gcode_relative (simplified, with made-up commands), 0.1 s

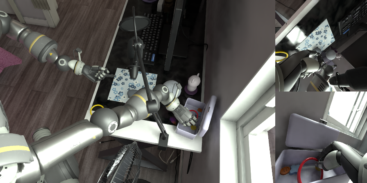R 812 -273 45, 44 -39 -81, -9 -92 39, 3, tips 13 30 105, 19 47 106, 4 46 106, -10 38 102, -23 40 92. L 602 102 153, 66 -64 39, -26 30 92, 0, tips 28 -66 79, 24 -92 102, 4 -34 54, -8 -32 49, -19 -31 46. Camera 382 -459 957, 29 42 -86, 83 -56 0

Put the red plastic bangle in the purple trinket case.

T1 G91 G1 X0.0 Y0.0 Z0.0 A0.0 B0.0 C0.0 S4.6
T1 M100 (index) -0.1 1.4 0.2
T1 M100 (middle) 0.0 1.0 0.1
